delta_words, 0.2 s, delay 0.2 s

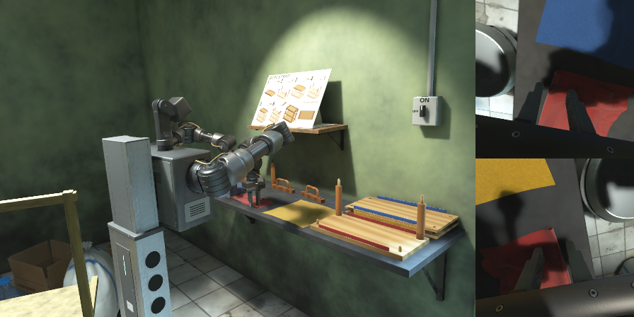R 50 546 1611, 0 100 0, -82 0 -57, 33. L -65 544 1774, 0 100 0, 81 1 58, 33. Base. Camera 1368, -1 19 98, 100 6 0

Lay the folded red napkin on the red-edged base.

R down 10 tipaway 0 L down 11 tipaway 0 B500500500
